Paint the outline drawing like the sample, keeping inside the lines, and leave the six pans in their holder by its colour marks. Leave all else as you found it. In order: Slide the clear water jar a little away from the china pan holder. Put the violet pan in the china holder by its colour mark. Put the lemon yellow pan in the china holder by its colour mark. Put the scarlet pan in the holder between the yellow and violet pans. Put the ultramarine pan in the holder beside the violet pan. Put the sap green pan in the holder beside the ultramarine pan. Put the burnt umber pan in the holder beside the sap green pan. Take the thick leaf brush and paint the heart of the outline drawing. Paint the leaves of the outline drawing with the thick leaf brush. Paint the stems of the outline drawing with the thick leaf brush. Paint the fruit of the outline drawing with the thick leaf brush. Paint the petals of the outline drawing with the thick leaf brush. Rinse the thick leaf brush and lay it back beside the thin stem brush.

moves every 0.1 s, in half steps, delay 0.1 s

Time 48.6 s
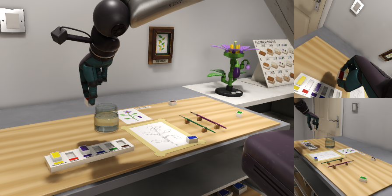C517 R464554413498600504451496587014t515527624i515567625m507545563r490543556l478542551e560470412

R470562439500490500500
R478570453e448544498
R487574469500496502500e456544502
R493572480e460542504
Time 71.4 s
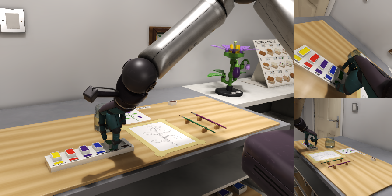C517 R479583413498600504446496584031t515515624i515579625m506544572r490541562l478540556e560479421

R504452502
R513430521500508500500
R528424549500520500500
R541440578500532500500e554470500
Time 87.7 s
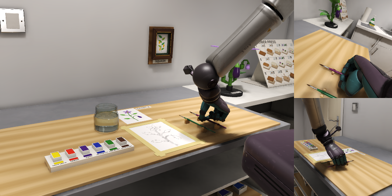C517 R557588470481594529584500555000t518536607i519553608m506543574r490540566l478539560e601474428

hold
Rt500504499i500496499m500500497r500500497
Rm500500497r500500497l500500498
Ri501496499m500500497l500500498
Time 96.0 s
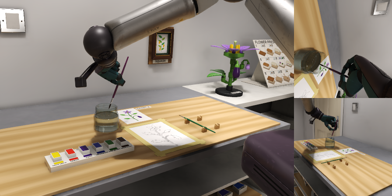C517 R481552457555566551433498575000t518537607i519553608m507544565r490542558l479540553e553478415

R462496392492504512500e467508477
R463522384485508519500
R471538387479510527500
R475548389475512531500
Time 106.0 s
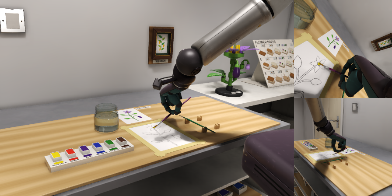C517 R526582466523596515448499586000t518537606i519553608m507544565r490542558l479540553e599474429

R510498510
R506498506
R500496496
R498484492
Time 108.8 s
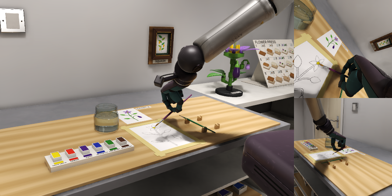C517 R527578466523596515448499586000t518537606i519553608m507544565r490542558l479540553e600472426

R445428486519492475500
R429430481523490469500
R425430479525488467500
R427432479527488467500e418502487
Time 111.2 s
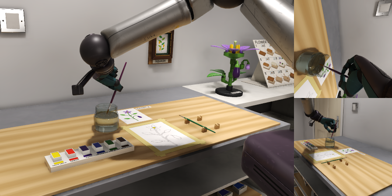C517 R478561455556565552434497575000t518537606i519553608m507544565r490542558l479540553e547485416

R488514506
R504500494
R519498479
R510498488
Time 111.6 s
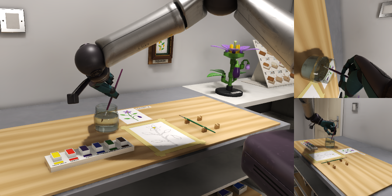C517 R476564455556565552434497575000t518537606i519553608m507544565r490542558l479540553e546487416

R492498510e496514506
R496498506
R513498487
R508496492
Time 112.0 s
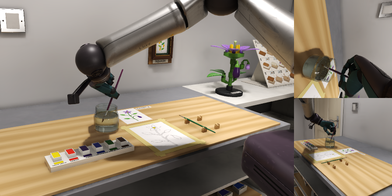C517 R477564454556565552434497575000t518537606i519553608m507544565r490542558l479540553e546486416

R494496510
R498500506
R513500487
R508498492
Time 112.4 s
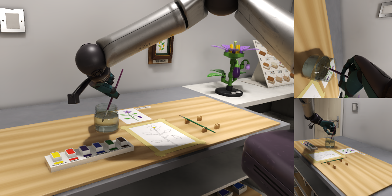C517 R477564454556565552434497575000t518537606i519553608m507544565r490542558l479540553e546486416

R492496512
R489498514
R504496500
R518472497
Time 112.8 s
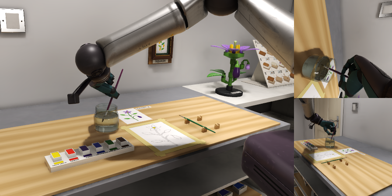C517 R476564455556565552434497575000t518537606i519553608m507544565r490542558l479540553e546487416

R528444507
R531422519
R531418515
R527434473
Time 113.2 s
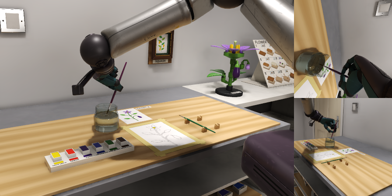C517 R480554457555565552434497575000t518537606i519553608m507544565r490542558l479540553e553479416

R525460427498500502500
R526494403492504512500e517474487
R530520405483508521500
R533540423477512529500
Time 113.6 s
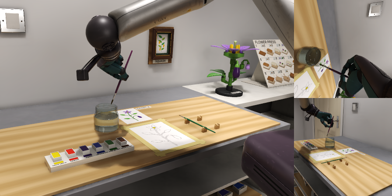C517 R485549445553569549434496575000t518537606i519553608m507544565r490542558l479540553e557473413

R535548437475512531500
R534552443475512533500
R534552445473514533500
R534552445473514533500
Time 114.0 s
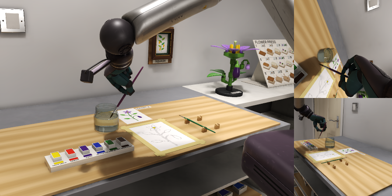C517 R489557434543583536440496580000t518537606i519553608m507544565r490542558l479540553e562472415

R534552447475512533500
R530554457479510527500
R521552469485508519500
R513538483492504510500
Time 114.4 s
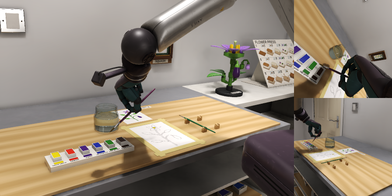C517 R495569424526595519447497585000t518537606i519553608m507544565r490542558l479540553e568472419

hold
hold
hold
R502504500
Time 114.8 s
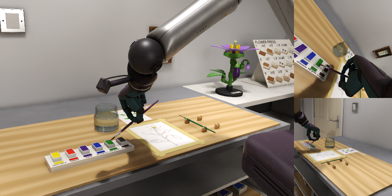C517 R495572422523596516448498586000t518537606i519553608m507544565r490542558l479540553e568473420

R502512500
R504516500
R504514500
R500506506
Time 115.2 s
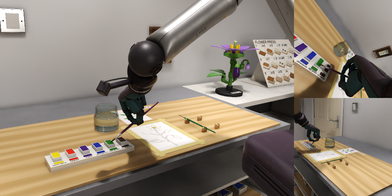C517 R495574423523596516448498586000t518537606i519553608m507544565r490542558l479540553e567474420

R496502512
R491498518
R491498516
R498498504e500508508
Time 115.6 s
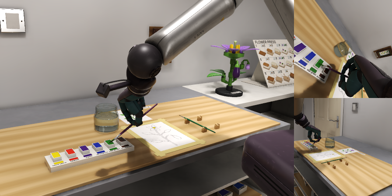C517 R494575425523596516448498586000t518537606i519553609m507544565r490542558l479540553e567475421

R506498492
R513498483
R515498481
R509490484
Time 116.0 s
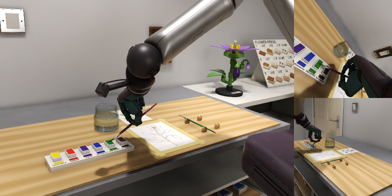C517 R495575424523596516448498586000t518537606i519553609m507544565r490542558l479540553e567475421

R506482492
R518472511
R537470530
R562478555
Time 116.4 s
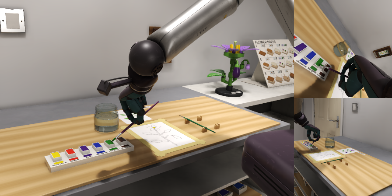C517 R496573423523596516448498586000t518537606i519553609m507544565r490542558l479540553e569473421

R581490571
R593500582
R597502586e596482502
R597502586e594486500
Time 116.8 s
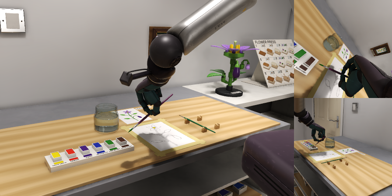C517 R509571435523596516448498586000t518537606i519553609m507544565r490542558l479540553e583468421

R597504584
R595508582
R587516576
R564534555
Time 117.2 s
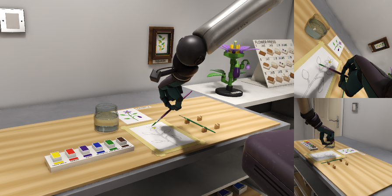C517 R528572452523596516448498586000t518537606i519553609m507544565r490542558l479540553e602465420

R539546532
R516538511
R506518502500500500500
hold
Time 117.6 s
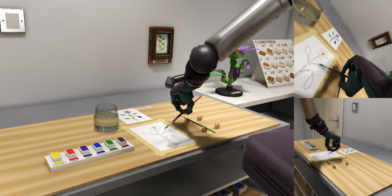C517 R535579458523596516448498586000t518537606i519553609m507544565r490542558l479540553e604468423

hold
hold
hold
hold
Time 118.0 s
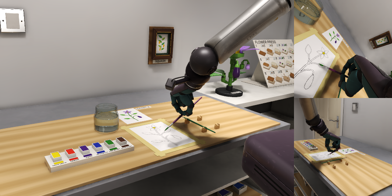C517 R535579458523596516448499586000t518537606i519553609m507544565r490542558l479540553e604468423

R502504500
R502510500e504512512
R504512500
R506510500
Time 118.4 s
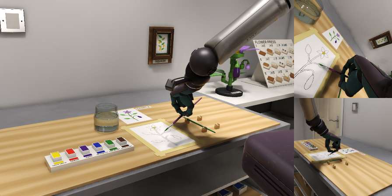C517 R535580458523596516448498586000t518537606i519553609m507544565r490542558l479540553e604469424

R510506498
R514502499
R516500503
R518498507
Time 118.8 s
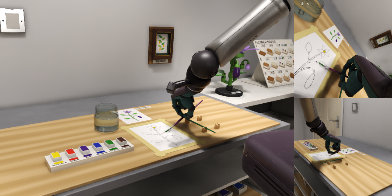C517 R536581459523596516448498586000t517537606i519553609m507544565r490542558l479540553e605470424

R518498511
R515498513
R512498512
R509500514
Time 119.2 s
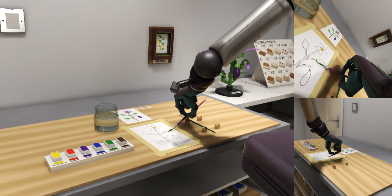C517 R539581461523596516448498586000t517537606i519553609m507544565r490542558l479540553e607470424

R507500518
R505500518
hold
R498498500
